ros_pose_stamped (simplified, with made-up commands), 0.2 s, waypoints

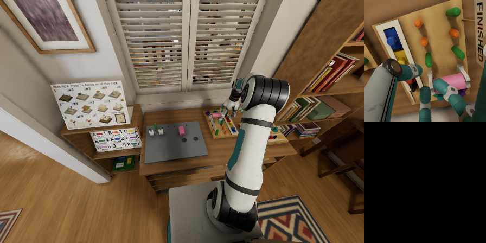R 623 -237 164, 2 -1 -100, 94 35 1, 26, tips 0 -21 146, 113 -37 129, 12 17 146, -12 17 147, -112 -37 129. Base. Head -8 48. Camera 35 198 809, 65 -10 -75, -14 -99 2
pose: {position: {x: 0.6233, y: -0.2368, z: 0.1636}, orientation: {x: 0.571, y: 0.821, z: 0.001, w: 0.010}}
gripper: {position: 0.0256}
thumb: {thumb_x: 0.0000, thumb_y: -0.0207, thumb_z: 0.1461}
index: {index_x: 0.1125, index_y: -0.0366, index_z: 0.1291}
middle: {middle_x: 0.0123, middle_y: 0.0171, middle_z: 0.1464}
ring: {ring_x: -0.0121, ring_y: 0.0167, ring_z: 0.1466}
little: {little_x: -0.1125, little_y: -0.0365, little_z: 0.1292}
base: {forward: 0.0000, left: 0.0000, turn_left: 0.000}
head: {pan: -0.141, tilt: 0.838}

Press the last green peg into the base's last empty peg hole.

pose: {position: {x: 0.6291, y: -0.1805, z: 0.1634}, orientation: {x: 0.570, y: 0.822, z: 0.003, w: 0.008}}
gripper: {position: 0.0257}
thumb: {thumb_x: 0.0000, thumb_y: -0.0203, thumb_z: 0.1459}
index: {index_x: 0.1120, index_y: -0.0360, index_z: 0.1299}
middle: {middle_x: 0.0123, middle_y: 0.0172, middle_z: 0.1463}
ring: {ring_x: -0.0124, ring_y: 0.0169, ring_z: 0.1468}
little: {little_x: -0.1126, little_y: -0.0365, little_z: 0.1292}
base: {forward: 0.0000, left: -0.0001, turn_left: 0.000}
